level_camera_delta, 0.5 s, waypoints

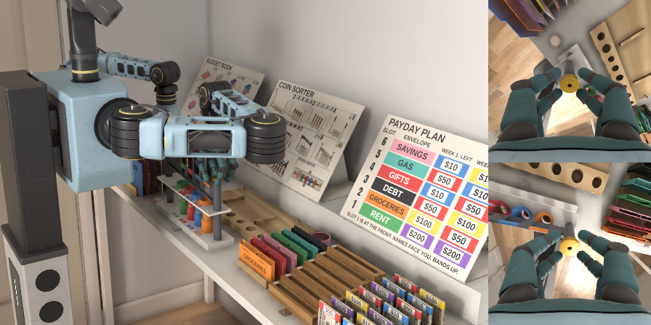R -70 589 1541, 0 100 -1, 73 -1 -69, 23, tips 18 -20 131, 19 20 131, -19 20 131, -19 -19 131. L -227 587 1797, 0 100 0, 100 0 -8, 23, tips 19 20 131, 19 -20 131, -19 -19 131, -19 20 131. Base. Camera 788, 0 34 94, 100 0 0

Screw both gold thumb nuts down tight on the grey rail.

R500501500500350502499t500500500i500500500m500500500r500500500 L500500500501350500499t500500500i500499500m500499500r500500500 B500500500
